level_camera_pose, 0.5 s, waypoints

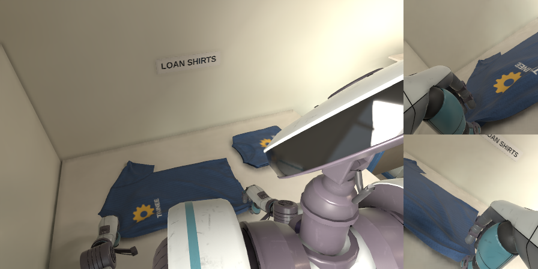R 203 903 655, -11 94 31, -31 -33 89, 25, tips 21 35 154, 30 81 155, 5 81 155. L -346 901 517, -11 94 31, 30 33 -89, 27, tips 21 -34 153, 30 -82 154, 6 -82 154. Base. Camera 959, 0 62 79, 100 1 0
R551726414489594531469467589025t500500500i500500500m500500500 L413725379489594531530533411027t500500500i500500500m500500500 B500500500

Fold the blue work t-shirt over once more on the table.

R550713417492597521468477592031t500497500i500503500m500503500 L413712382493598521531522408035t501504500i500495500m500496500
